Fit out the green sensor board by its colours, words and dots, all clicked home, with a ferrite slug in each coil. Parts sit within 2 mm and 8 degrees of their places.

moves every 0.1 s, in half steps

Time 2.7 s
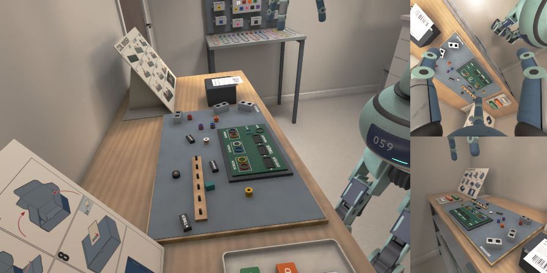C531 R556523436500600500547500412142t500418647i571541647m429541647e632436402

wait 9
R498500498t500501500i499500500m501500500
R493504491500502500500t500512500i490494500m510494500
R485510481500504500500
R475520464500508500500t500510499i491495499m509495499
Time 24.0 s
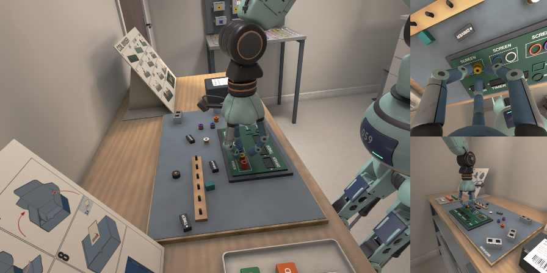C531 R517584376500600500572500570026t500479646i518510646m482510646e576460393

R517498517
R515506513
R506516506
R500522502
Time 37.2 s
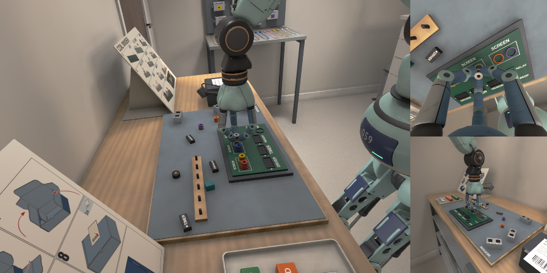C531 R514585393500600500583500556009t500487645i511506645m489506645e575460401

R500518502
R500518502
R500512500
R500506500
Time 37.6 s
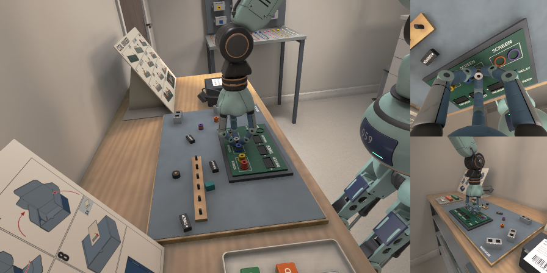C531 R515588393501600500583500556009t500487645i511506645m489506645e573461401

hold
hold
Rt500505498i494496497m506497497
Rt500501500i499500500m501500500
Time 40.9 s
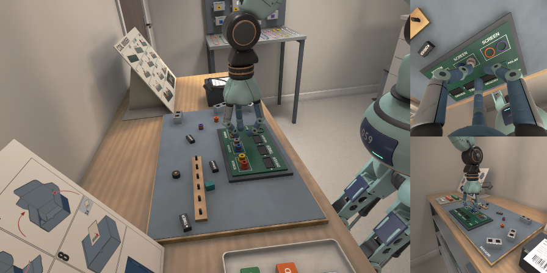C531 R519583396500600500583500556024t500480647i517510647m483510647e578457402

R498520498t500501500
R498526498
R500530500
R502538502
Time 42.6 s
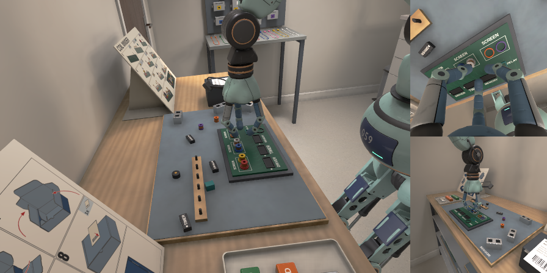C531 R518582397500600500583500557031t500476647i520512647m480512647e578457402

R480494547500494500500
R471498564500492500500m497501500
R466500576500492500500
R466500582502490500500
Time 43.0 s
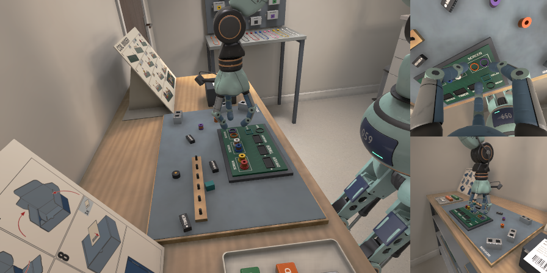C531 R512581410500600499579500561045t500470647i526515647m474515647e575459408

R465502584502490500500
R464502581500490500500
R466504578500490500500
R470506570502490500500
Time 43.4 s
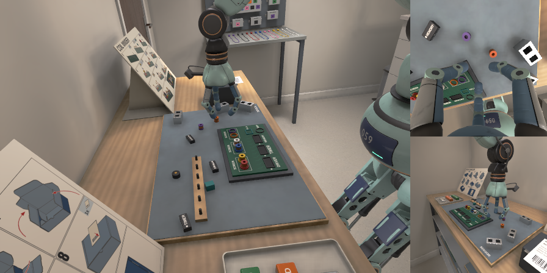C531 R505582427501600499574500567045t500470647i526515647m474515647e571464416

R480510551
R488514529500496502500
R495510512
hold
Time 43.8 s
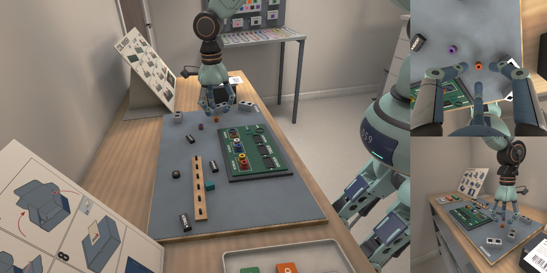C531 R502584435500600499572500570045t500470647i526515647m474515647e568467420

R500500500502500500500
hold
hold
R500516498t500506500i494497500m505497500
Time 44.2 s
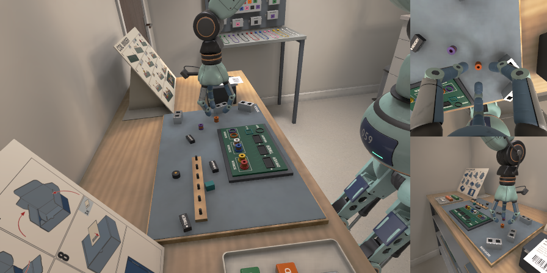C531 R502584435500600500572500570045t500470647i526515647m474515647e568467420

R500534498t500512500i489494500m510494500
R500538500t500512500i489494500m510494500
R500530500t500513500i489493500m511494500
R500520500t500502499i497498499m502499499
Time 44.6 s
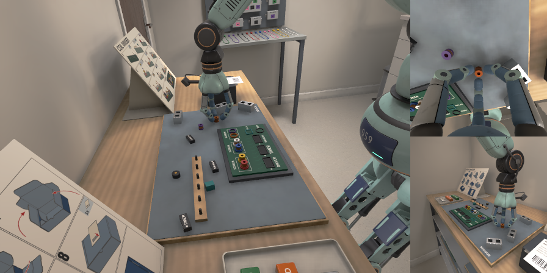C531 R502591435500600500572500570020t500483647i515509647m483509647e565471420

R500512500t500506497i492495496m507496496
Rt500502499i497499499m502499499
R500500500t500507498i493496497m507496497
Rt500510496i489494494m511494495
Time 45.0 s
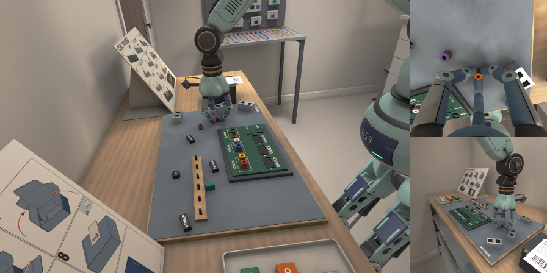C531 R502592435500600500572500570012t500486646i511507646m487508645e564472420

Rt500511495i486492492m514492493
R500498500
R500484498
R505470492
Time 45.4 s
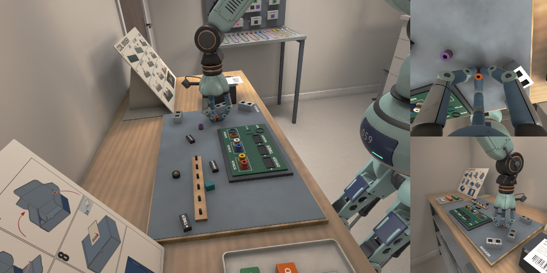C531 R502592435500600500572500570009t500488645i510506645m488507645e565471420

R514464469
R523466442
R530478422
R535490412
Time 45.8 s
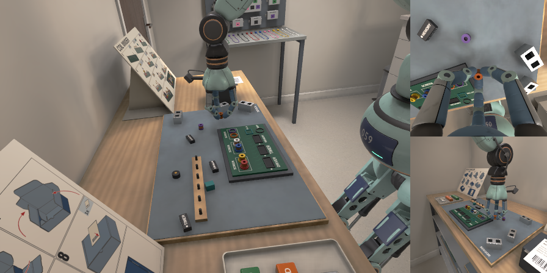C531 R506584423500600501572500570009t500488645i510506645m488507645e571464414

R533496412
R530500418
R525504440
R515506463
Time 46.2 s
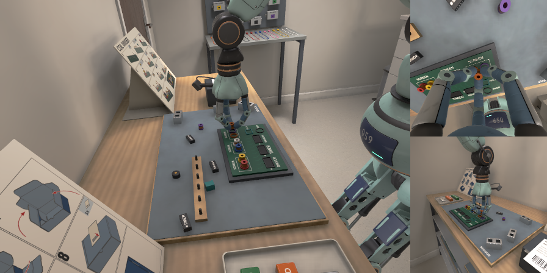C531 R513584407500600501572499570009t500488645i510506645m488507645e574460406

R507504483
R502502494498500500500
hold
hold
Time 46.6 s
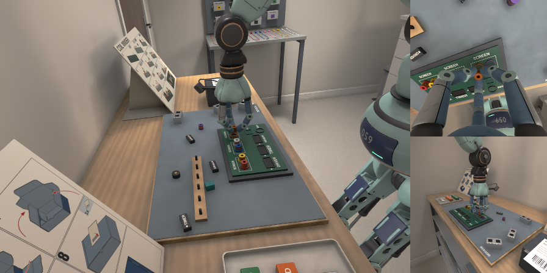C531 R514585404500600500572500570009t500488645i510506645m488507645e574460406

R500510502
R500518502
R498518502
R500512502
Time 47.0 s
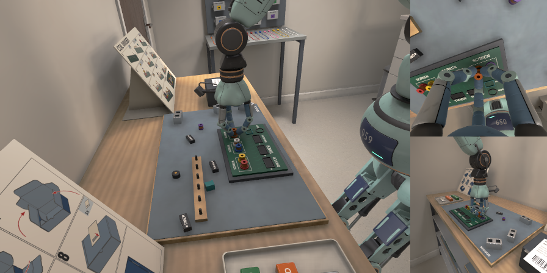C531 R513587405500600500572500570009t500488645i510506645m488507645e573461406

R500506500
R500502500
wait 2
Rt500505498i493496497m507496497
Rt500501500i499500500m501500500
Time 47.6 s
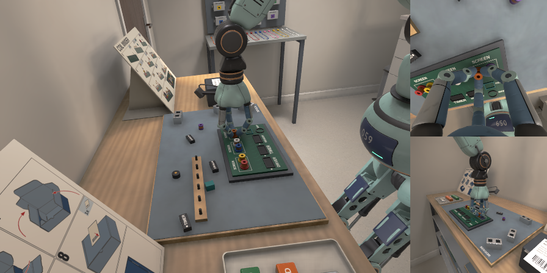C531 R513588405500600500572500570010t500487646i510506645m488507646e572462406

Rt500498500i502501500m498501500
Rt500496500i503502500m497502500
Ri503502499m497502499
hold
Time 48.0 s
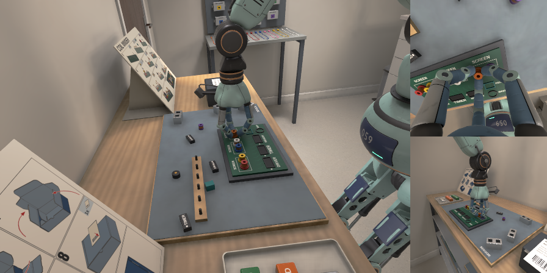C531 R513588405500600500572500570016t500484646i513507645m485509646e572462406

Ri502501500m499500500
hold
R500494500
R500482500
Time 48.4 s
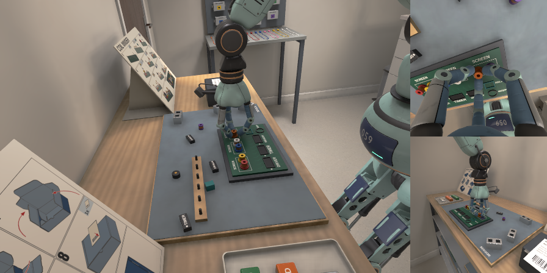C531 R513587405500600500572500570018t500483646i514508645m484509646e573461406

R504476502t500498500i502501501
R508480507i502501501m499501501
R513490511t500498501i502501501
R517498515i502501501m499501501
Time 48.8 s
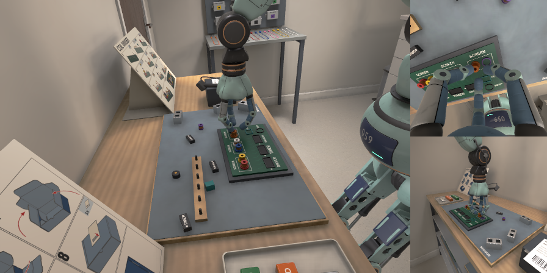C531 R516584406500600500572500570022t500481646i516509646m484510646e576459406

R515508513t500499500
R506518506t500499500
R500524502m499500500
R500532500
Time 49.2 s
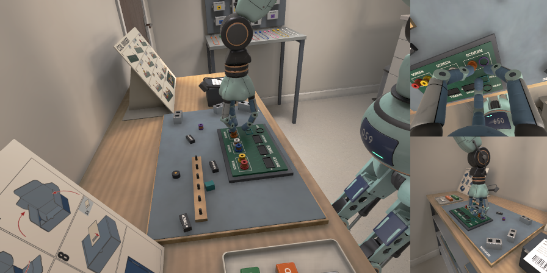C531 R516585407499600499572501570022t500482645i517510647m483510647e576459407

R502534502t500497502
R504534504
R506524506t500493505
R508506507t500492506
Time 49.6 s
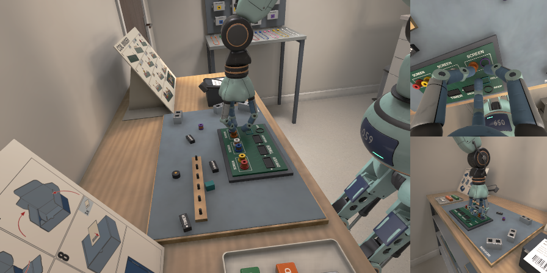C531 R516586407498600499572502570022t500483644i517510647m482510647e575459407

R508492507t500491506
R504484504t500493505
R500482502t500495503
R500490500t500502499
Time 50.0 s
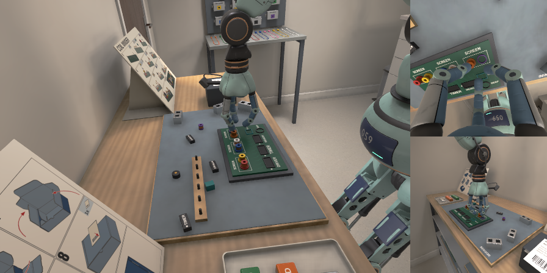C531 R517582408500600500572500570027t500475650i517510647m482510647e577457407

Rt500504497
R500500500t500504497
hold
R494498504t500491500i509505500m491505500
R485494509t500490500
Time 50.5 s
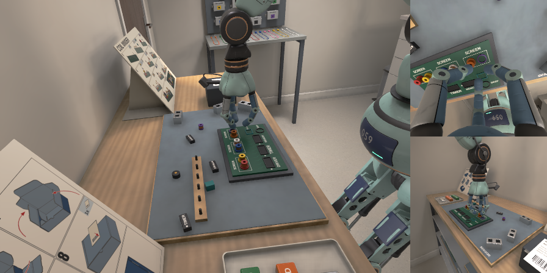C531 R517582408500600500572500570028t500478647i518511647m481511647e577457407

R468494520
R448496530i504502500
R433500537m499501500
R424500542
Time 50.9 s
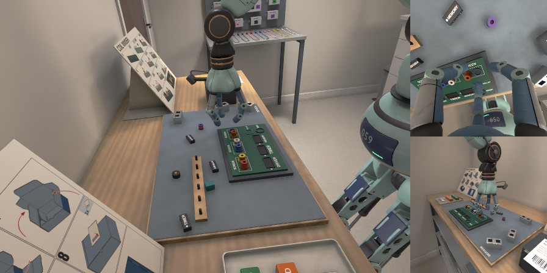C531 R506581414500600500572500570044t500470647i526515647m474515647e572462410

R424502542
R429504541
R445508532
R464514521
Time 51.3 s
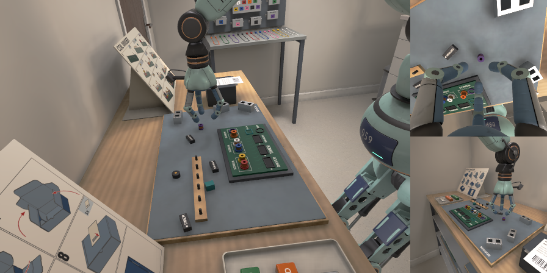C531 R491582423501600500572500570045t500469647i526515647m474515647e563472414

R483514511
R494508504
hold
hold
hold
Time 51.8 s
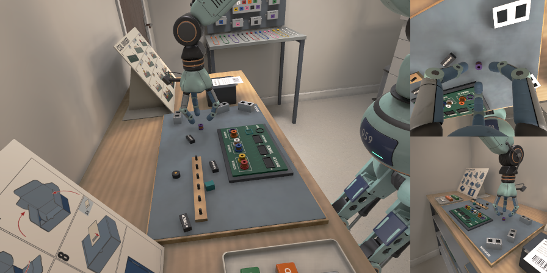C531 R489584424500600500572500570045t500469647i526515647m474515647e561474415

R500516500t500512500i489494500m511494500
R500532500
R500538500t500512500i489494500m511494500
R500532500t500505500i496498499m504498499
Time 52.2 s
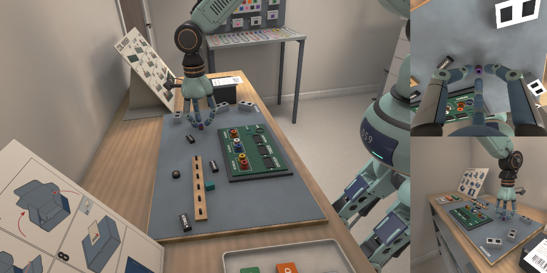C531 R489589424500600500572500570023t500481647i517510647m483510647e560477415

R500520500t500505498i493496497m506496497
R500510500t500505500i495497500m505497500
Ri497498500m503498500
Rt500499500i501500500m499501500
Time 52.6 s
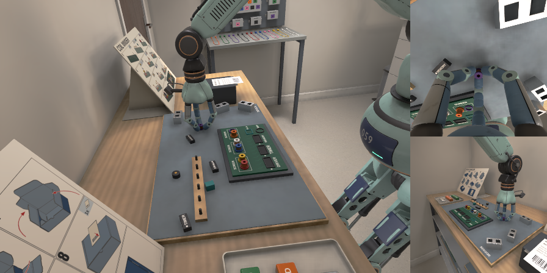C531 R489592424500600500572500570012t500486647i512507647m488507647e559478415

Rt500503497i495497496m505497496
Rt500508495i489494493m511494493
R500498500t500510494i487493492m513492492
R502488500t500509496m512493494
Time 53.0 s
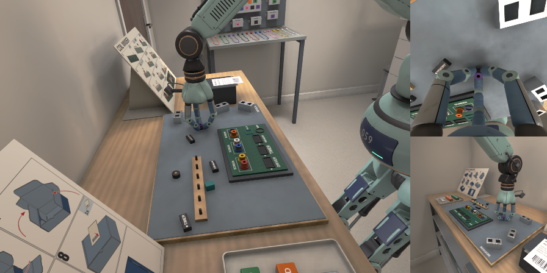C531 R489592424500600500572500570010t500487645i511506645m489506645e559478415

R506474496i488494494
R523466488
R542464475
R561474465
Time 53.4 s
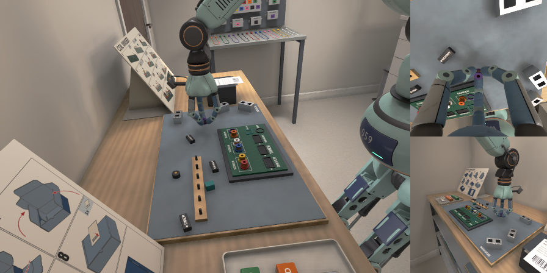C531 R494586421500600500572500570009t500487645i511506645m489506645e564471414

R571486461
R571496461
R565500465
R548504474
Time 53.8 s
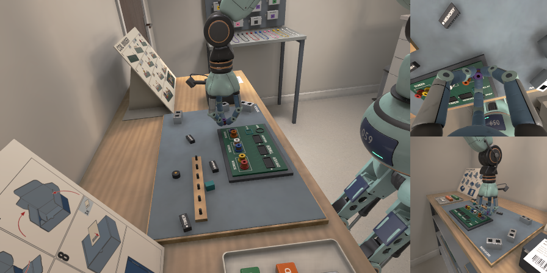C531 R507584414500600500572500570009t500487645i511506645m489506645e572462410

R531506482
R515506493
hold
hold
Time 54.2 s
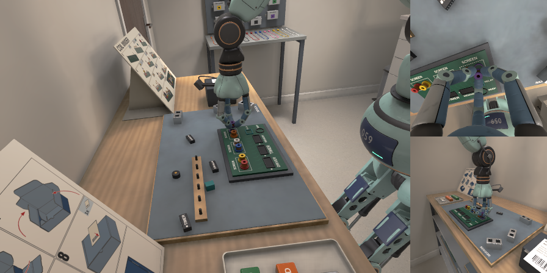C531 R513585411500600500572500570009t500487645i511506645m489506645e574460409

hold
R500508500
R500518500
R500518500
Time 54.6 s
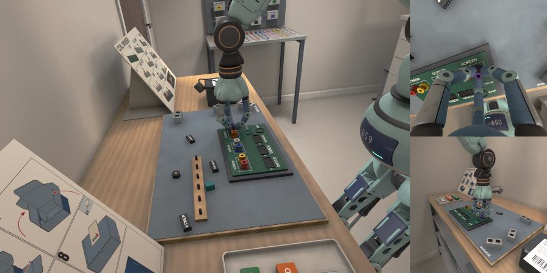C531 R513587411500600500572500570009t500487645i511506645m489506645e573461409

R500512500
hold
R500502500
hold
hold
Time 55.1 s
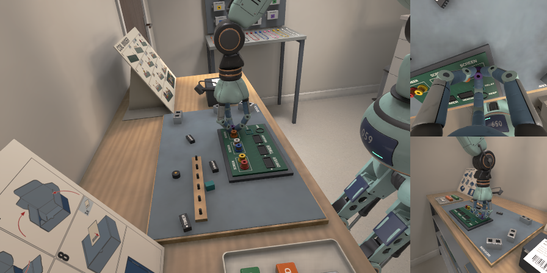C531 R513588411500600500572500570009t500487645i511506645m489506645e572462409

Rt500504498i494497497m506496497
Rt500500499i500499500m501500500
Rt500498500i502501500m498501500
Rt500496500i503502500m497502500
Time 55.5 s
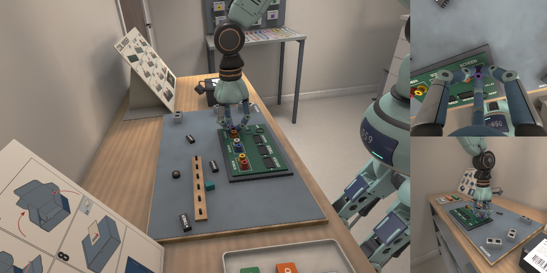C531 R513588411500600500572500570012t500485645i512507646m488507646e572462409

Rt500496500i503502499m497502499
Rt500498500i502502500
Rt500498501i503502501m497502501
Rt500498501i503502501m497502501
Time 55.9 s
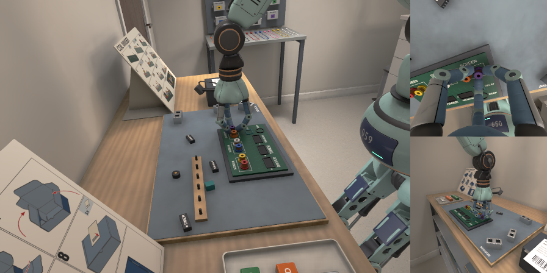C531 R513588411500600500572500570020t500481646i515509645m484509646e572462409

R500494500t500498501
R500482500i502501501m498501501
R504476504
R507480509t500499500
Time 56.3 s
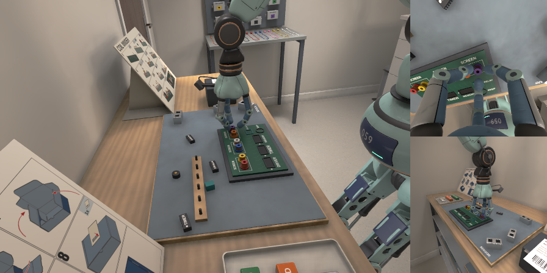C531 R514585411500600500572500570025t500480646i518510646m482510647e574460409

R513490513i501500500
R517496517
R513506515
R506518506
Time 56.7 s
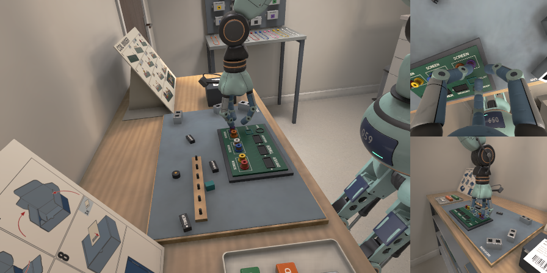C531 R516585414500600500572500570025t500480646i518510646m482510647e576458410

R500524500
R500532500500500498500
R502534500t500497502
R504534502t500495504
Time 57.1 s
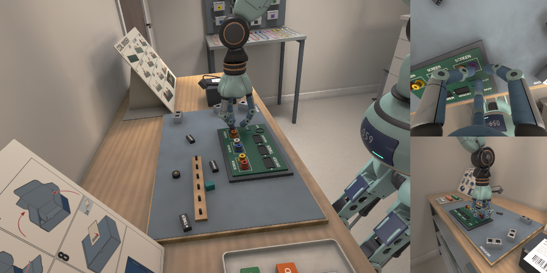C531 R515586413498600499572502570023t500484642i518510646m482510647e575459410

R506524504t500493506
R508506507t500491507
R508494507t500491507
R504486502t500492505
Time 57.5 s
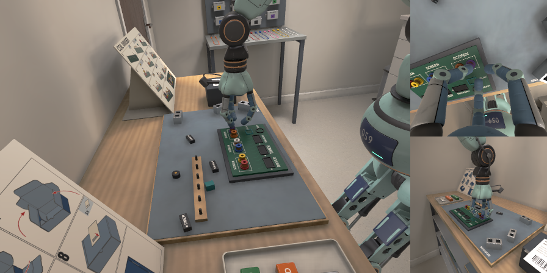C531 R517584415500600499572501570027t500477648i518510646m482510647e576458410

R502484500
Rt500501499
R500496500t500504497
Rt500504497
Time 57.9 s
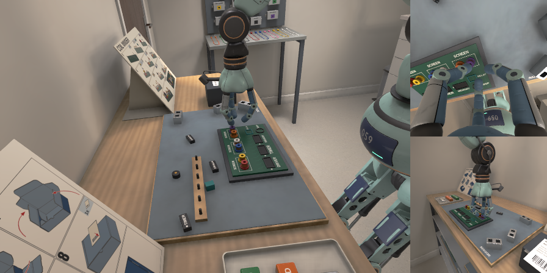C531 R517582415500600500572500570027t500477648i518510646m482510647e577458410

hold
R497498492500498500500m499500500
R494496479500496500500
R487496459500494500500
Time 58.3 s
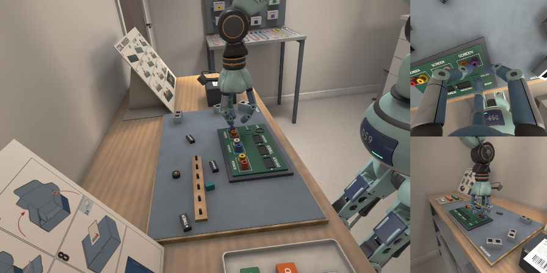C531 R516582411500600500570500571026t500479647i518510646m481510647e577458409

R479496434500492500500
R472498418500490500500
R469500409500488500500
R469500403500488500500
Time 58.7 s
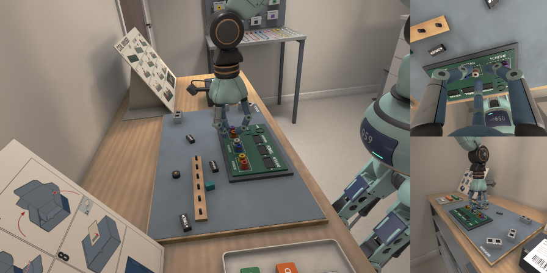C531 R509581393501600500564499577027t500479647i518510646m481510647e574460402

R469500403498488500500
R469500403498488500500
R467500403500488500500
R467500405500488502500
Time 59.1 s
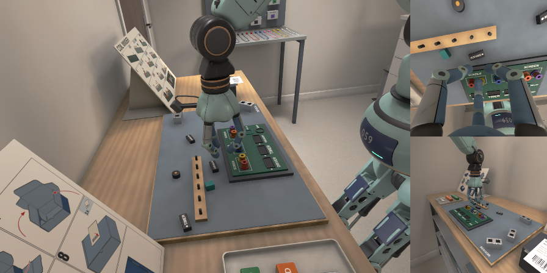C531 R502581372501600501557499582027t500479647i518510646m481510647e570466392

R469502403498488502500
R469502403498488500500
R469502405498488500500
R469502407500488500500
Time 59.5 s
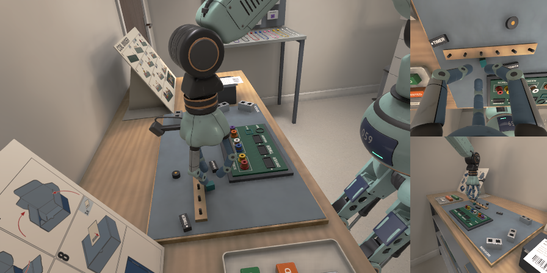C531 R495582351501600500549499587027t500479647i518510646m481510647e565475382

R472504416500490502500
R477508430498492502500
R484510451498494500500
R492510475500496500500
